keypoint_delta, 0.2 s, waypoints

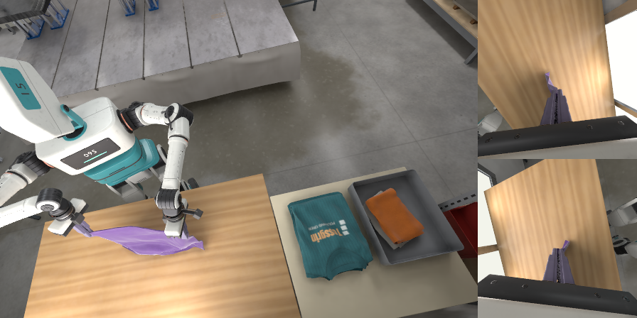R -732 886 160, -12 96 -25, 19 27 94, 3. L -319 886 144, -10 96 -25, -1 -26 -97, 3. Base. Camera 1154, -11 88 46, 99 12 0

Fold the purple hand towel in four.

R501524524502504512500500504 L503524524499504513499500504
